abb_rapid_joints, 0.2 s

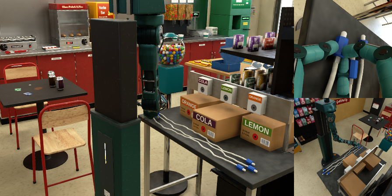R joints -35 4 76 46 -62 15, 414 346 21, 59 61 -53, 80 -41 43, 12, tips 0 -17 150, 7 4 145, -16 9 150. Torso joints 755. Base. Camera -854 -1047 739, 63 71 -31, 75 -66 0
MoveAbsJ [-34.8,3.9,76.3,46.2,-61.7,14.7], vmax, fine, tool0;
g_MoveTo 11.9;
Set_thumb [0.0,-16.9,149.8];
Set_index [6.6,3.8,144.6];
Set_middle [-15.9,9.2,150.0];
Set_torso [755.2];
Set_base [0.0,0.0,0.0];

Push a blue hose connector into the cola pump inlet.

MoveAbsJ [-34.9,4.2,75.7,45.9,-61.7,15.0], vmax, fine, tool0;
g_MoveTo 16.1;
Set_thumb [0.0,13.3,128.9];
Set_index [17.0,9.8,150.6];
Set_middle [20.5,-11.5,117.5];
Set_base [-0.1,0.0,0.0];
